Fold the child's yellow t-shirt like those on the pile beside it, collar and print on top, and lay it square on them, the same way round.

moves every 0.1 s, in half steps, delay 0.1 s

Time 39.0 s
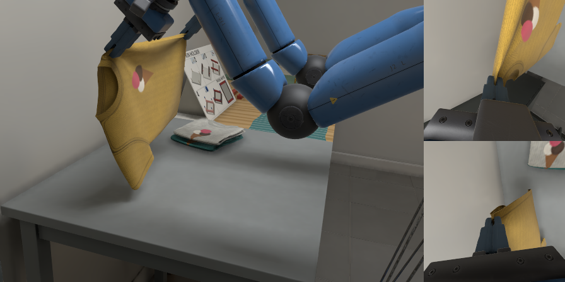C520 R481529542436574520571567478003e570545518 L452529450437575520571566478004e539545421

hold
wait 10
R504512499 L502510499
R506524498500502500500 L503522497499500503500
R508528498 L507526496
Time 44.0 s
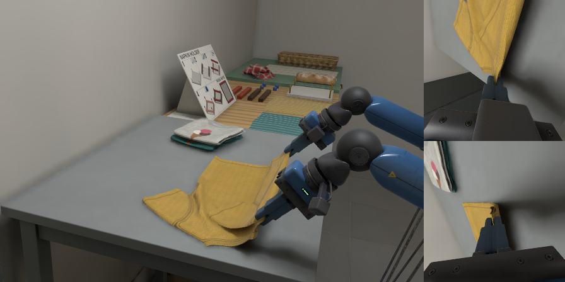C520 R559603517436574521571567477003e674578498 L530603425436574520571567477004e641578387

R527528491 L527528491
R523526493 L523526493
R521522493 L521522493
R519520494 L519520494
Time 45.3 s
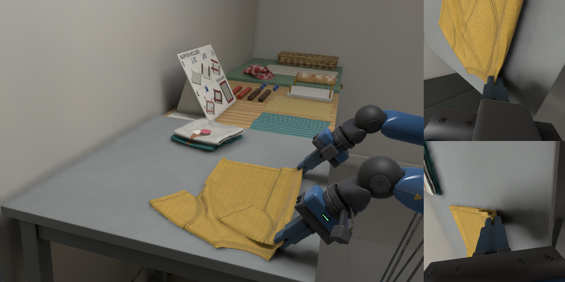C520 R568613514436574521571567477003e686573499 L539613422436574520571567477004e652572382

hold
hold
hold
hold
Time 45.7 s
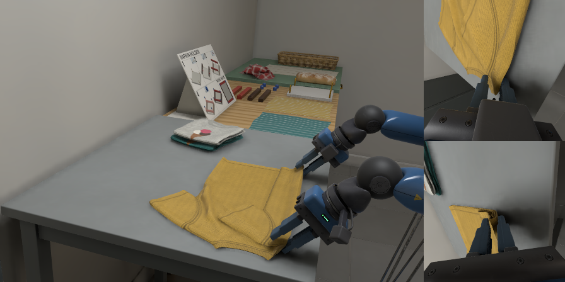C520 R568613514436574521571567477022e686573499 L539613422436574521570567477024e652572383

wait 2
R502498499 L502498499
R508494498 L510492497
R515488495 L517486494
R519484494 L521480493
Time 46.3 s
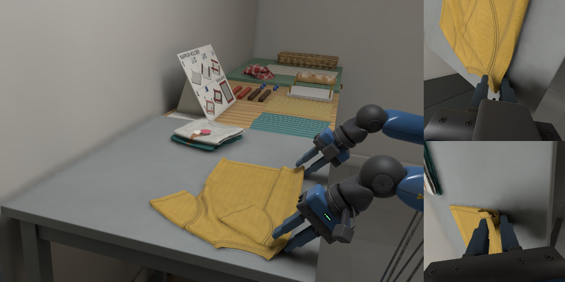C520 R570612514437574521571567477023e686573499 L541612422436574521570567477024e653571382

R519480494500498500503 L521474493502500499503
R515476495 L513468496
R510474497500500500504 L504462499500500500505
R502468499 L494456502499500498500
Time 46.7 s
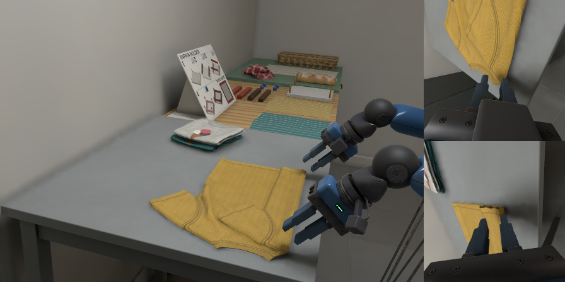C520 R573607512436574520571567478026e690570500 L544606420436574521571567477024e656569381

R494460502499500498500 L485450505499500496506
R489456504499500496500 L479458507498500494500
R483458506499500496503 L477472507498500494500
R481470506499500496500 L470484512498500492500
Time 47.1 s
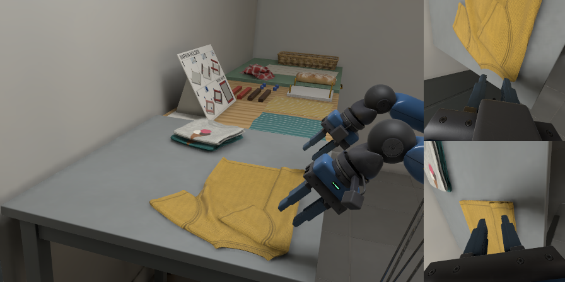C520 R572599513438576520572565477031e687572500 L541596422439576520573564476030e651573383

R479482507498500494500 L466494517497500490503
R471490509498500494500 L459498522496500489500
R466496511498500492500 L454500527496500487500
R462500512497500490500 L448500534496500487500
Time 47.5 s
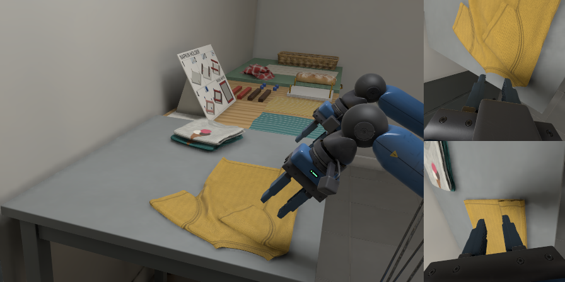C520 R567595515441578519575562476030e677577498 L533595426445581518577558475033e636579388

R456500514497500490504 L445500537495500485500
R452498513496500489500 L441500538494500483500
R449498517496500489500 L439500539494500483503
R447500517496500487500 L441500538494500483500
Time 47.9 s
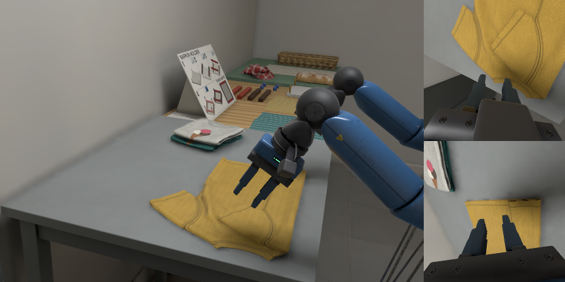C520 R556595518447583517579555475030e660582498 L520595434455588515584547473033e613584397

R447500517495500485500 L443500537494500483500
R444500516495500485500 L445500537495500485500
R446500515495500485500 L446502534496500487500
R451500516495500485500 L448504534496500487500
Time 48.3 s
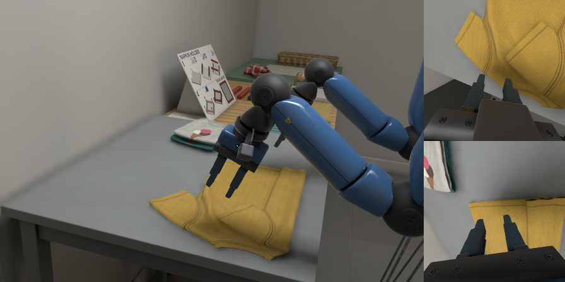C520 R544595522457589513585545473034e639584501 L507595442467594511589535471036e591582406

R452502515495500485500 L448504536495500485500
R456504512494500483500 L447506536496500487500
R458508512494500481500 L448510534496500487500
R460512513493500479500 L452510532496500487500
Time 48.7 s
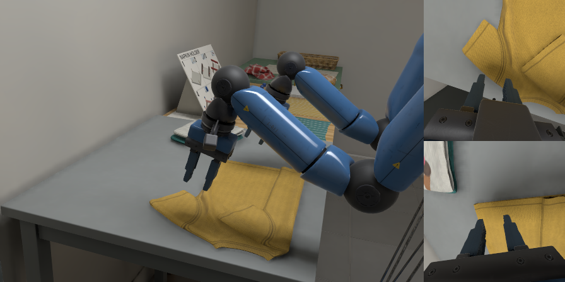C520 R534596525469595509590532471034e621581505 L495597450477597507592524470036e575576414

R462514512493500479500 L453510530496500489500
R465516509493502479500 L456512527498500488500
R467518509496502480500 L457512524498500488500
R470518510494500483500 L462512519497500490500
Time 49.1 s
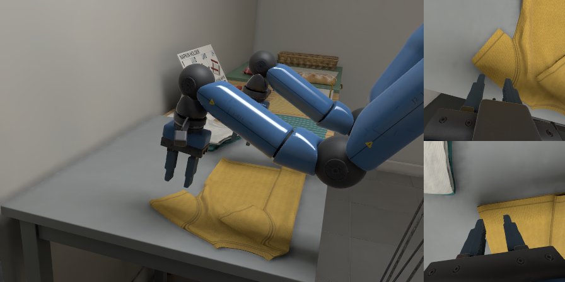C520 R525600527486599504594515469034e606576509 L485600457488599505594513470036e562567420

R473518509495498485500 L465514515498500492500
R477518507496500489500 L469514514498500492500
R480518504498500492500 L474514511498500492500
R483520506498500494500 L477518507498500494500
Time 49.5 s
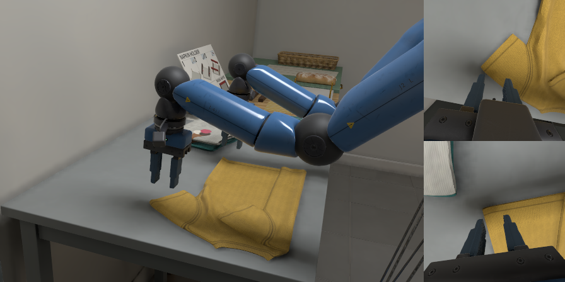C520 R519604529497600501595504469034e596570511 L477603460495600502595505469036e553559425

R485520505499500496500 L481522506498500494500
R489520504499500498500 L485522505498500494500
R490516503499500498500 L487520504499500496500
R494510502 L492514502
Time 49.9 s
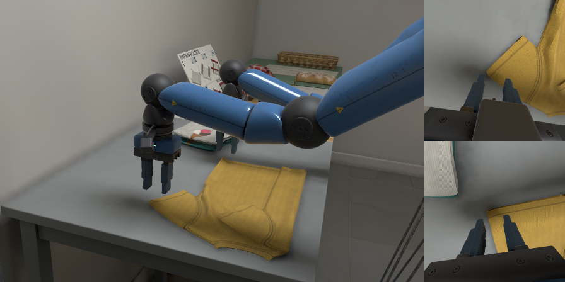C520 R516609530500600500595500470034e592568512 L473608461500600500595500469036e546551427

hold
hold
hold
hold
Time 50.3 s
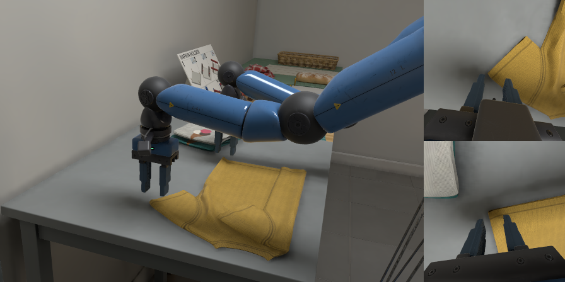C520 R515610530500600500595500470034e592567512 L472610462500600500595500469036e545550428

hold
R500508500 L503508501
R502516499 L504516501
R502522499 L504522499
R502524499 L504524499
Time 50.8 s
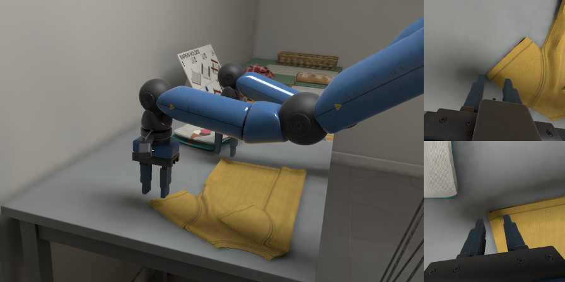C520 R515611530500600500595500470034e592568512 L473611462500600500595500469036e545550428

R502524499 L504522499
R502518499 L504518501
R500510500 L503510501
R500502500
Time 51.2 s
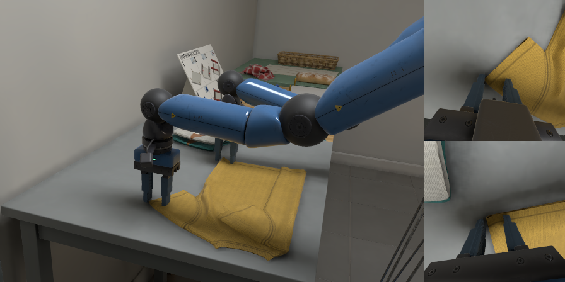C520 R516617530500600500595500470034e593568512 L474616462500600500595500469036e546551428

hold
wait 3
R500500500 L502500499
R500502500 L502504499
R500504500 L500506500
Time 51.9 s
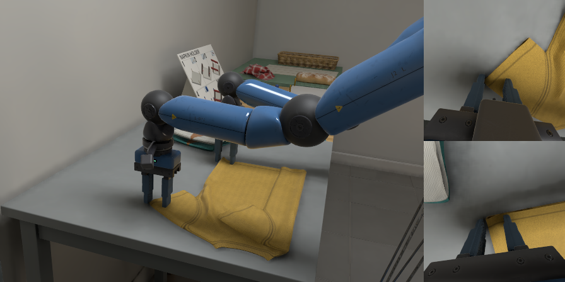C520 R516617530500600500595500470034e593568512 L474617462500600500595500469036e546551428

R500506500 L500506500
R500508500500500500494 L500508500500500500492
hold
R500506500 L500508500
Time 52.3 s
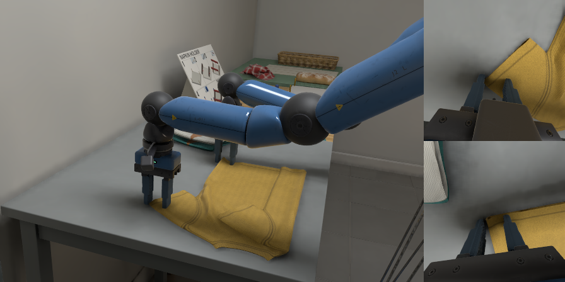C520 R516618530500600500595500469034e593568512 L474618462500600500595500469036e546550428

hold
hold
hold
R500508500500500500492 L499510498500500500492
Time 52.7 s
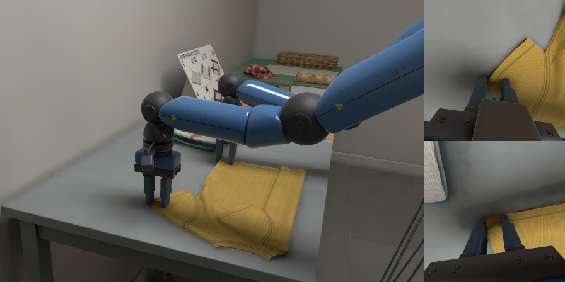C520 R516618530500600500595500469029e593568512 L474618462500600500595500469028e545550428

hold
L500508500
hold
R498506501500500500492 L498510501500500500493
hold
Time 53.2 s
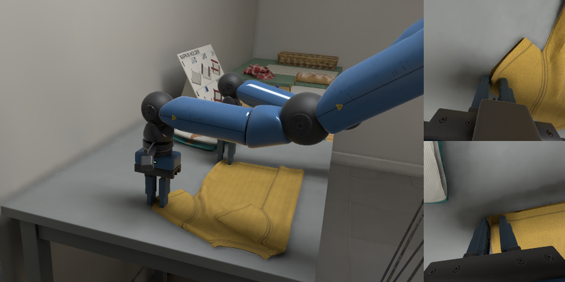C520 R516618530500600500595500469021e593568512 L474618462500600500595500469021e545550428

R500508500 L500508500
hold
R500508500500500500494 L500508500500500500494
R500506500
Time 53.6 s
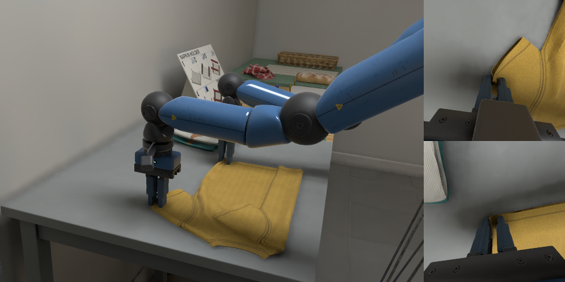C520 R516618530500600500595500469014e593568512 L474618462500600500595500469014e545550428

L500510500
hold
R498508501500500500495
L499508498
